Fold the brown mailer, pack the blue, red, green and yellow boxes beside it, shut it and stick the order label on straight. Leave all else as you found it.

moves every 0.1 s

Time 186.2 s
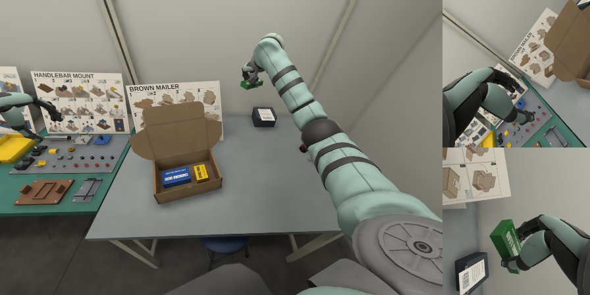C546 R534573415534587535442490581036t510512604i518560605m504561605e567565327 L398563325501599516495516401052t513493605i518428606m504428605e371543228 E478540

R500542469500503500500t504530492i499482495m500490497
R499541466499502501500t504531491i499481494m500489496
R497536461499502501500
R494531457500502500500
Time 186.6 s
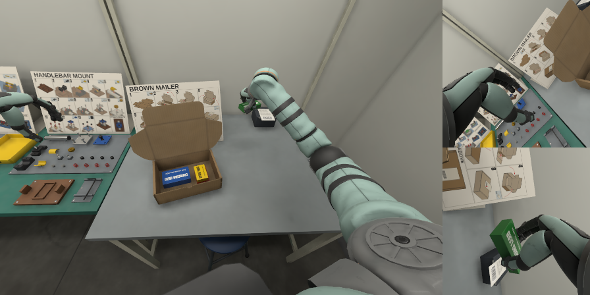C546 R532590400534588534445489583036t510513604i518560605m504561605e577581319 L398563325501599516495516401052t513493605i518428606m504428605e371543228 E478540

R492526454
R490522451
R488520451
R485518452
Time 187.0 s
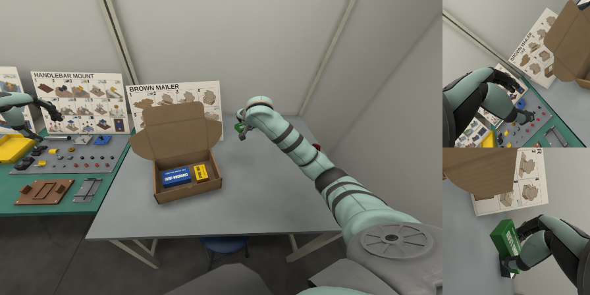C546 R528599382535587534446489583036t510513604i518560605m504561605e582593310 L398563325501599516495516401052t513493605i518428606m504428605e371543228 E478540

R479517454499502500500
R471516458499503500500
R463513464499503500500
R457511469499504500500
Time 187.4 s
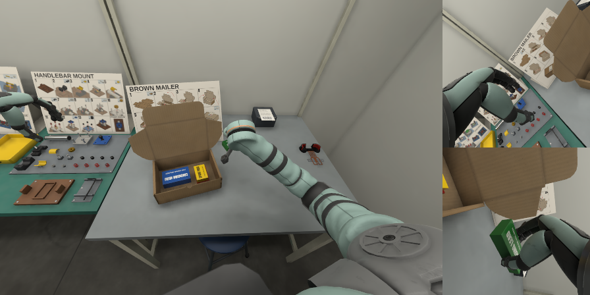C546 R514607362536588532449489585036t510513604i518560605m504561605e574603305 L398563325501599516495516401052t513493605i518428606m504428605e371543229 E478540

R455509473499504499500
R453508476500504499500
R451507479500503500500t503530492
R451507482500503501500e454502496
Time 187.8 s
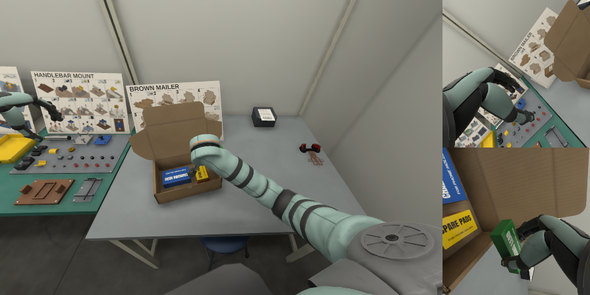C546 R493612352538588529454490588036t510512604i518560605m504561605e552610301 L398563325501599516495516401052t513493605i518428606m504428605e371543229 E478540

R450507485500503501500e456496498
R450507487500502500500e457492498
R450506487500502500500t503529493i499482495m500490497e458489497
R451508488500502501500
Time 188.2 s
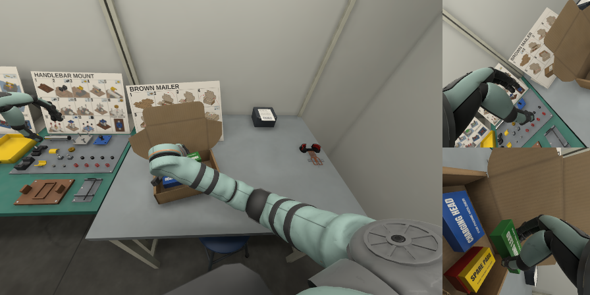C546 R473615347540587528458490590036t510512604i518560605m504561605e532607299 L398563325501599516495516401052t513493605i518428606m504428605e371543229 E478540

R461517491
R474526494500501501500
R489531497t504528493i499484495
R498531499
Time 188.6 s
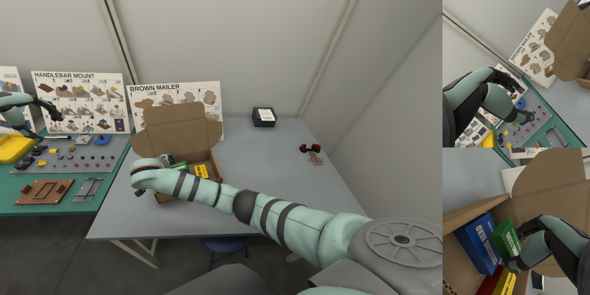C546 R460628344541587527460490591036t510512604i518560605m504561605e524604297 L398563325501599516495516401052t513493605i518428606m504428605e371543229 E478540

R502525500e507501504
R503516500t503522496i499487497m500493498
R502507500t501508499i500496499m500497499
Rt500499500i500501500m500501500
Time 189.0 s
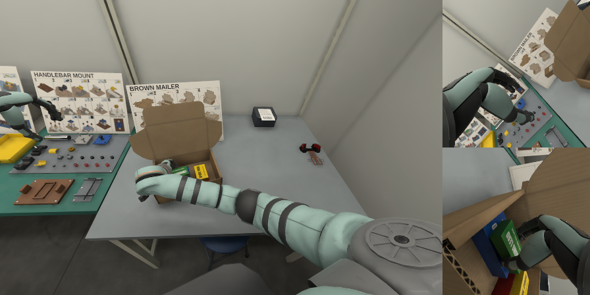C546 R460634344540587527460490591038t510511604i518561605m504561605e525605298 L398563325501599516495516401052t513493605i518428606m504428605e371543229 E478540

Rt500499500i500501500m500501500
Rt500499500i500501500m500502500
Rt500499500i500502500m500502500
Rt501496500i500507500m500505500
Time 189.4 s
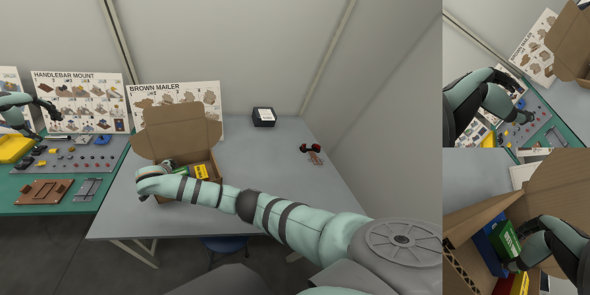C546 R460634344540588527460490591042t510509604i518563606m504564605e525605298 L398563325501599516495516401052t513493605i518428606m504428605e371543229 E478540

Rt502492500i500512500m500510500
Rt502494500m500510500
Rt502498500
Ri499502500
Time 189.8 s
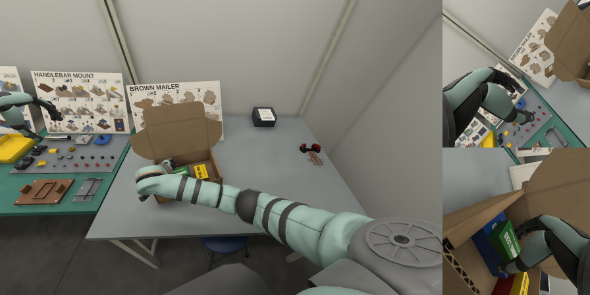C546 R460634344540588527460490591059t512503604i518575606m504575605e525605298 L398563325501599516495516401052t513493605i518428606m504428605e371543229 E478540

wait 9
R502499500
hold
R502498500
hold
hold
R501484499
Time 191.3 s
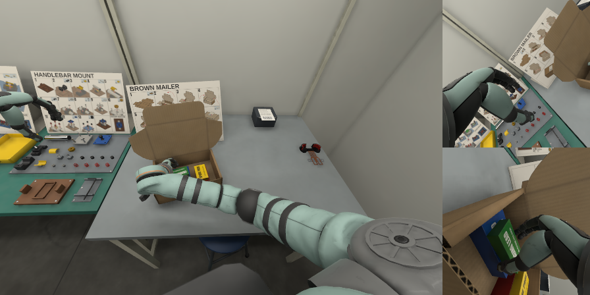C546 R460633344540588527460490591059t512503604i517575606m504575605e526605298 L398563325501599516495516401052t513493605i518428606m504428605e371543229 E478540

R501469499
R503458500500500501500
R506453501500501503500t500502500i500499500m500499500e495494502 L503499499501500500500t500501500i500499500m500499500
R516462503499503508500t501506500i500498500m500498500e506500503 L509502500502499499500
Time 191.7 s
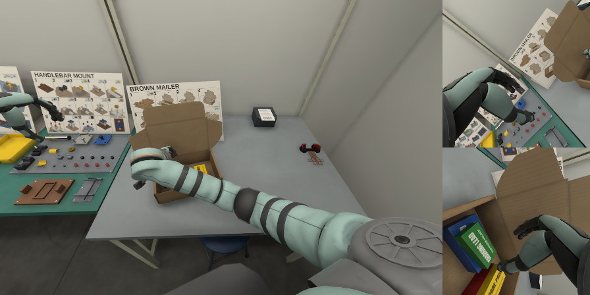C546 R462616345536590526461489591057t512504604i517574606m504574605e524604298 L399563325502599517495517402052t513493605i518428606m504428605e371544229 E478540

R527476506498504513500t500502500i500499500 L517506500503499499500t500503500i500498500m500497500
R532489508497504516500t500505500i500498500m500498500 L525510501505498499500m500498500
R533495509497505516500t500512499i500493499m500495499 L531513501507498499500t500503500i500497500m500497500
R533497508497505516500t500501500i500501500m500499500e536507505 L533514501507498499500
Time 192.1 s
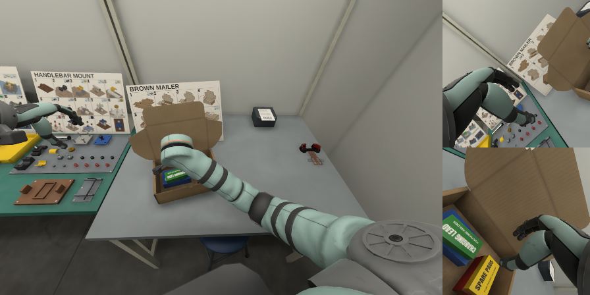C546 R474612348515597520470485594044t513513604i517570605m504570605e534609298 L410568326503597525498525403058t512496605i518425606m504425605e371547229 E478540

R532498508497505517500i500499500m500499500e541505507 L533515501508498499500t500503500i500497500m500497500
R531498508497505517500e538506501 L534516501508498499500
R531498508496505517500t500499500i500498500m500499500e535507495 L534516501507497499500t500503500i500497500m500497500
R532498509496505517500e534507493 L534515501507497498500
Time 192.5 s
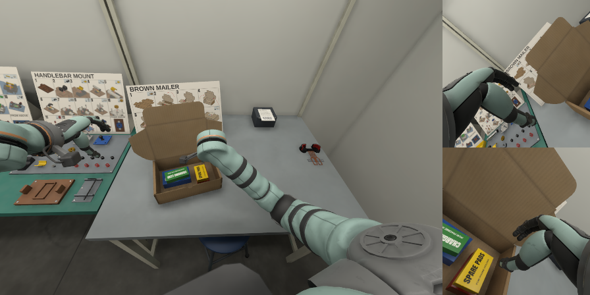C546 R485611352493599515480484597049t513509605i517570605m504570605e551612298 L422575327503594535502535406063t512498605i518423606m503423605e373555235 E478540

R531498510497505517500t500501500i500498500m500498500e533506492 L534516501508498498500t500503500i500497500m500497500
R530497511497504516500t500506500i500497500e531504492 L534515501508498499500
R528496513497504516500t500502500i500498500m500498500e528502492 L534515501508498499500t500503500i500497500m500497500
R526496517497505517500t500505500i500496500m500498500e525501492 L534516501508498499500
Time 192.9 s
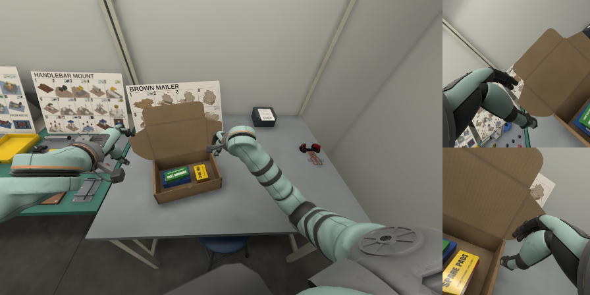C546 R497610357469594511491485598043t513513605i517568605m504569605e565614295 L437582328504589546506546411070t512502605i518419606m503419605e378567243 E478540

R524495518497505517500t501511498i500492499m500495499 L533516501508497499500t500503500i500498500m500497500
R523495520497505517500t500502500i500498500m500499500 L533516501508497498500
R522495522497505517500t500497500m500499500 L533516501507498498500t500502500i500498500m500498500
R521494522497505517500 L532515500507498499500
